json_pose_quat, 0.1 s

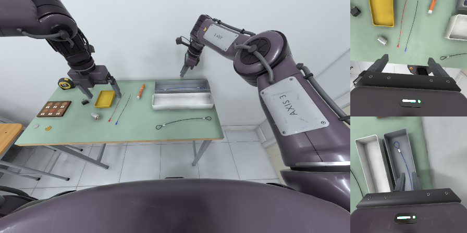R 712 -64 913, 4 37 -93, 99 -13 0, 18. L 486 281 977, 0 0 -100, 0 -100 0, 110. Camera 128 -1 1328, 56 -2 -83, -3 -100 0
{"right": {"position": [0.712, -0.064, 0.913], "rotation": [0.128, -0.737, -0.649, -0.142], "gripper": 0.018}, "left": {"position": [0.486, 0.281, 0.977], "rotation": [0.000, 1.000, 0.000, -0.001], "gripper": 0.110}}

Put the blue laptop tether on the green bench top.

{"right": {"position": [0.713, -0.063, 0.892]}, "left": {"position": [0.486, 0.281, 0.957], "rotation": [0.000, 1.000, 0.000, 0.000]}}
